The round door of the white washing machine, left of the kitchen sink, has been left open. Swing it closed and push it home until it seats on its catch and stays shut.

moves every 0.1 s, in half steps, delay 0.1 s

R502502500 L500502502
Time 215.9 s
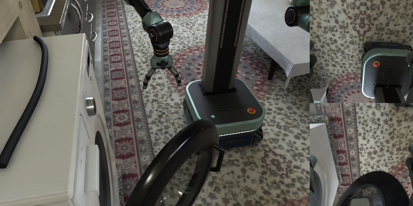C541 R505664466500600500599500516126t500425646i512574647m488574647e469566524 L679664460500600500401500484126t500575645i512426647m488426647e666625537

R513498490498500502500
R528494474
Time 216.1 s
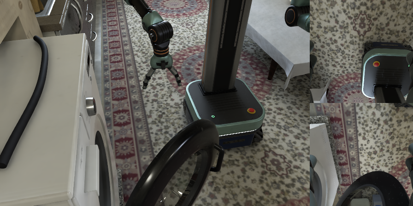C541 R505664466500600500599500516126t500425646i512574647m488574647e469566524 L679664460500600500401500484126t500575645i512426647m488426647e666625537

R546488459496502503500
R557484447495502505500
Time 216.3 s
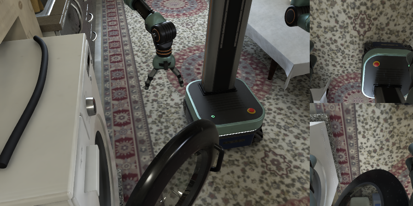C541 R508663463499600500599501516126t500425646i512574647m488574647e472574527 L678664460500600500401500484126t500575645i512426647m488426647e666625537

R565480444495500507500
R574478437495502507500
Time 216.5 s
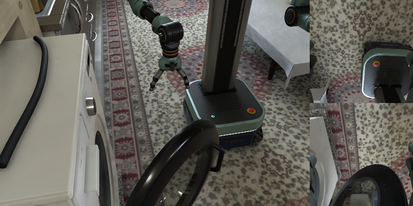C541 R514661457498600498599503516126t500425646i512574647m488574647e479590530 L678664460500600500401500484126t500575645i512426647m488426647e666625537

R581474431495502507500
R585474429495502507500
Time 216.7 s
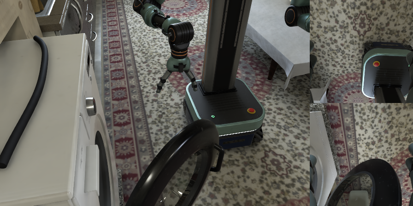C541 R522659450496600496599505515126t500425646i512574647m488574647e491604527 L678664460500600500401500484126t500575645i512426647m488426647e666625537

R583474431495502509500
R585474429495502509500
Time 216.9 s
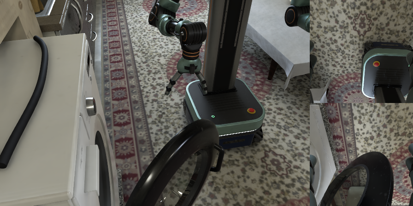C541 R530656442493600495599507514126t500425646i512574647m488574647e507615521 L679664460500600500401500484126t500575645i512426647m488426647e666625537

R587474429495502507500
R586476427493502507500
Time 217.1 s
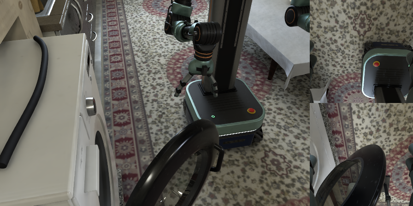C541 R537654437491599494599510514126t500425646i512574647m488574647e524621514 L679664460500600500401500484126t500575645i512426647m488426647e666625537

R584478427493502507500
R584482425493502509500
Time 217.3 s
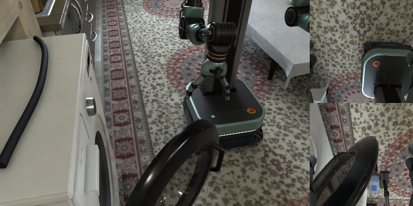C541 R548651427488599491598513513126t500425646i512574647m488574647e538622506 L679664460500600500401500484126t500575645i512426647m488426647e666625537

R583484421493502509500
R581490419491502509500
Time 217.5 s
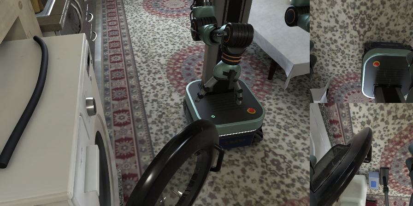C541 R557649419485598490598516512126t500425646i512574647m488574647e550620500 L679664460500600500401500484126t500575645i512426647m488426647e666625537

R577496416491502509500
R568510413489502510500
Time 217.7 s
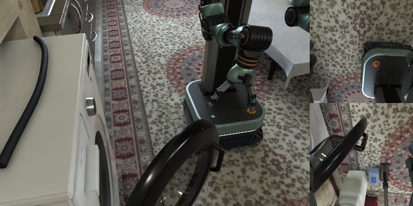C541 R565648410482598488598520510126t500425646i512574647m488574647e560616494 L679664460500600500401500484126t500575645i512426647m488426647e666625537

R558524411489504510500
R532544418489504510500
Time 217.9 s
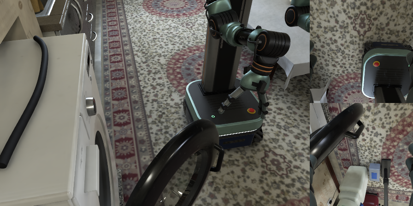C541 R572649400478596485597524509126t500425646i512574647m488574647e567611487 L679664460500600500401500484126t500575645i512426647m488426647e666625537

R508560428489502510500
R486570443489502508500
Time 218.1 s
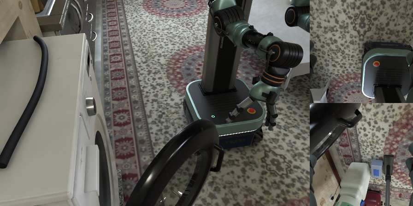C541 R575654392474595482596528507126t500425646i512574647m488574647e569605481 L679664460500600500401500484126t500575645i512426647m488426647e666625537

R470568460491502505500
R464558475494502503500
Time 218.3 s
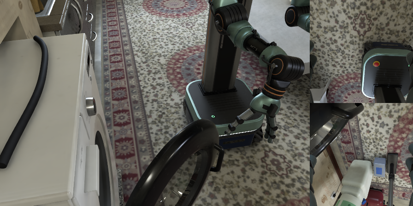C541 R573660386471593480595531505126t500425646i512574647m488574647e569600476 L679664460500600500401500484126t500575645i512426647m488426647e666625537

R470546486496502503500
R481528495
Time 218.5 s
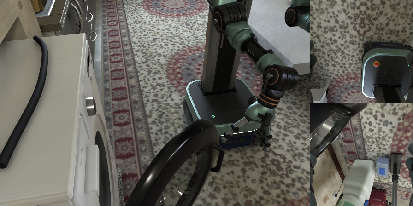C541 R569666384469593479595532505126t500425646i512574647m488574647e567598473 L679664460500600500401500484126t500575645i512426647m488426647e666625537

R492512499
hold
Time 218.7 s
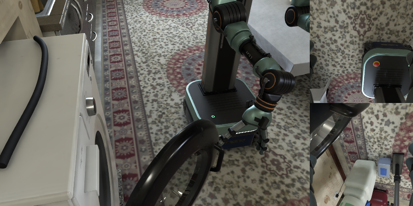C541 R568668383469592478594533504126t500425646i512574647m488574647e566597471 L679664460500600500401500484126t500575645i512426647m488426647e666625537

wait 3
R498502502
hold
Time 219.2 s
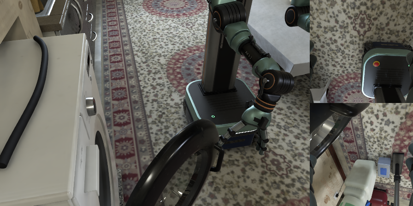C541 R568668383469592478594533504126t500425646i512574647m488574647e566597471 L679664460500600500401500484126t500575645i512426647m488426647e666625537

hold
hold
R488502512498500502500
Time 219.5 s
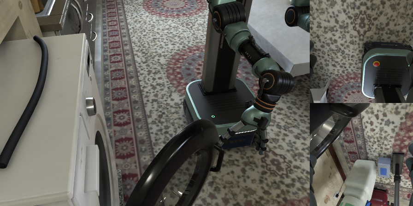C541 R568668383469592478594533504126t500425646i512574647m488574647e566597471 L679664460500600500401500484126t500575645i512426647m488426647e666625537

R477504524499498506500
R467508535499498508500
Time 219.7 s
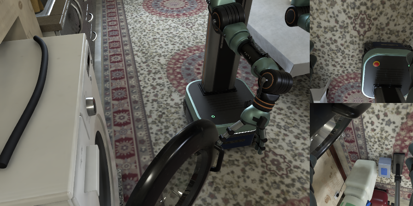C541 R566669385468592478594534504126t500425646i512574647m488574647e566599472 L679664460500600500401500484126t500575645i512426647m488426647e666625537

R461508540499498508500
R448510548498498512500
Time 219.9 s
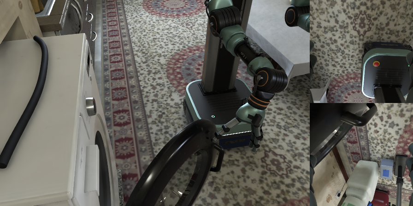C541 R563669388466591477593536505126t500426646i512574647m488574647e565603477 L679664460500600500401500484126t500575645i512426647m488426647e666625537

R437512556498498514500
R426512559498498516500
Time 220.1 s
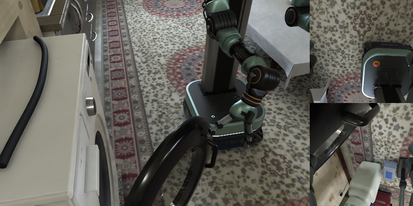C541 R557670393462589476591541506126t500426646i512574647m488574647e563609483 L679664460500600500401500484126t500575645i512426647m488426647e666625537

R422514558498496516500
R415514557499496518500
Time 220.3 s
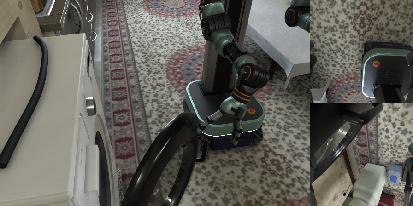C541 R552671398458588475589544506126t500426646i512574647m488574647e560614490 L679664460500600500401500484126t500575645i512426647m488426647e666625537

R413514553499496518500
R408512550499498518500
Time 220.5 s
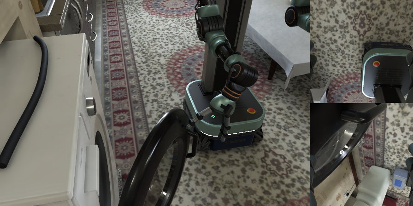C541 R541672405452584474586551508126t500425646i512574647m488574647e556619497 L679664460500600500401500484126t500575645i512426647m488426647e666625537

R406512546499498518500
R405512542499496518500
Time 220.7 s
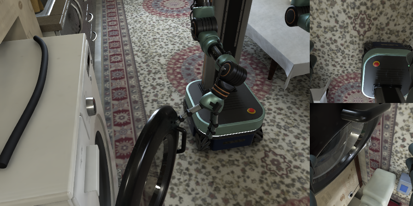C541 R533673409448581473583555508126t500425646i512574647m488574647e551622503 L679664460500600500401500484126t500575645i512426647m488426647e666625537

R405514538499496518500
R404512532498496516500
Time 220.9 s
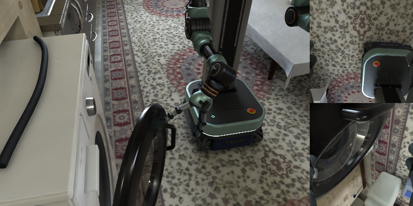C541 R521674415442577472578562510126t500425646i512574647m488574647e545623508 L679664460500600500401500484126t500575645i512426647m488426647e666625537

R403512526498496516500
R400512523498496516500
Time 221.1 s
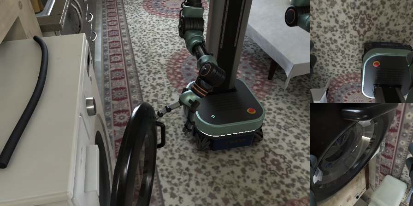C541 R511675418439573471574566510126t500425646i512574647m488574647e538624512 L679664460500600500401500484126t500575645i512426647m488426647e666625537

R402512521498498516500
R411510515498498514500
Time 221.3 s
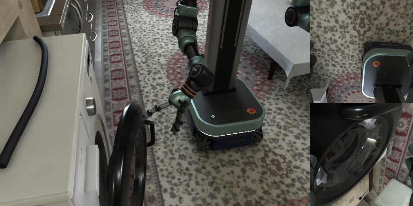C541 R500676420435569469570571511126t500425646i512574647m488574647e532623515 L679664460500600500401500484126t500575645i512426647m488426647e666625537

R419508510500498514500
R430506506500496512500
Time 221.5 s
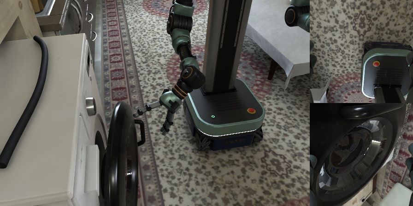C541 R491677421432566469566574511126t500425646i512574647m488574647e526622517 L679664460500600500401500484126t500575645i512426647m488426647e666625537

R440506505499498510500
R450506503499498508500
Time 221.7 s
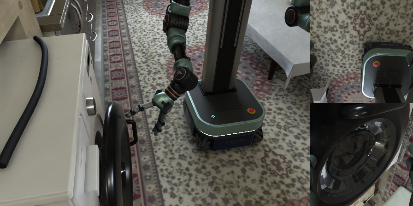C541 R486677422430564468564576512126t500425646i512574647m488574647e522621517 L679664460500600500401500484126t500575645i512426647m488426647e666625537

R458504500499498508500
R464504501499498508500
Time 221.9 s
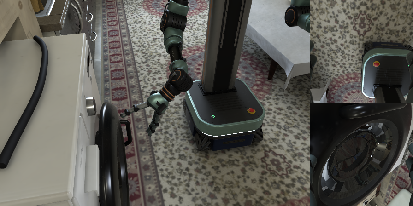C541 R479678422428561468561579512126t500425646i512574647m488574647e519620517 L679664460500600500401500484126t500575645i512426647m488426647e666625537

R468502501
R472502500499500504500
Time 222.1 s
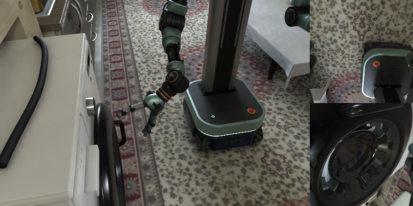C541 R475678422426559467558580513126t500425646i512574647m488574647e518620517 L679664460500600500401500484126t500575645i512426647m488426647e666625537

R478502499499500504500
R488502500
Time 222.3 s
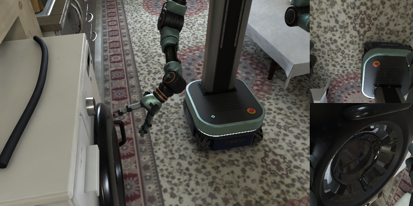C541 R473678422426558467558581512126t500425646i512574647m488574647e516619516 L679664460500600500401500484126t500575645i512426647m488426647e666625537

hold
hold
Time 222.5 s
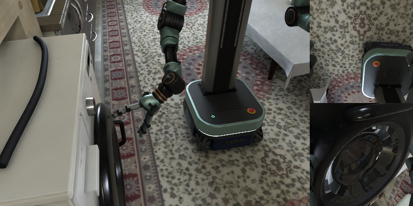C541 R472678422425557467557582512126t500426646i512574647m488574647e516619516 L679664460500600500401500484126t500575645i512426647m488426647e666625537

hold
R492502499t500498499
R488502498
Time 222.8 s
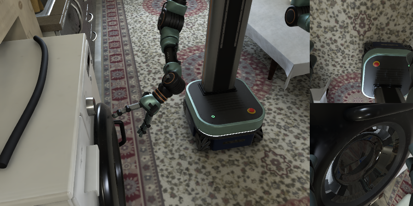C541 R472678422425557467556582512126t500426646i512574647m488574647e516619516 L679664460500600500401500484126t500575645i512426647m488426647e666625537

hold
R488502498t500497499
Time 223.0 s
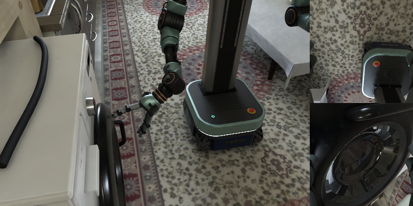C541 R471678422424556466556582512126t500427646i512574647m488574647e516619516 L679664460500600500401500484126t500575645i512426647m488426647e666625537

Rt500496499
Rt500495498 L500500500
R492502499
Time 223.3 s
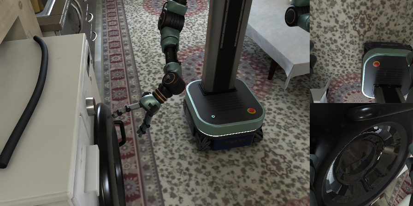C541 R471678422424556466555582512126t500428647i512574647m488574647e517619516 L679664460500600500401500484126t500575645i512426647m488426647e666625537

R509498507t500494498
R530492514t500493498
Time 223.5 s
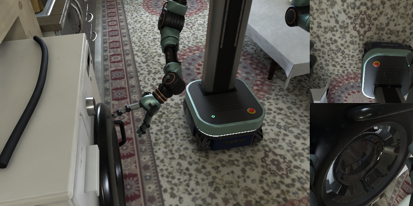C541 R471678422424556466555582512126t500427646i512574647m488574647e517619516 L679664460500600500401500484126t500575645i512426647m488426647e666625536

R562488523t500497499
R579484529t500502501 L500502502
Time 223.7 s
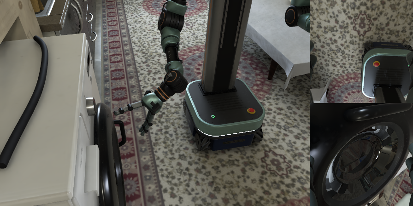C541 R475677423425557467556582512126t500421645i512574647m488574647e517620518 L678664460500600500401500484126t500575645i512426647m488426647e666625536

R588482532t500504501
R581482528
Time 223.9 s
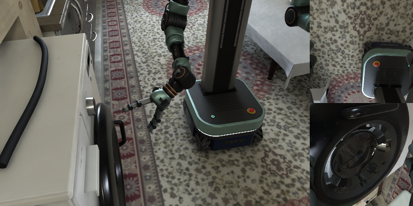C541 R482676426425557466557581512126t500422645i512574647m488574647e520621522 L678664460500600500401500484126t500575645i512426647m488426647e666625536

R566486525
R551490519
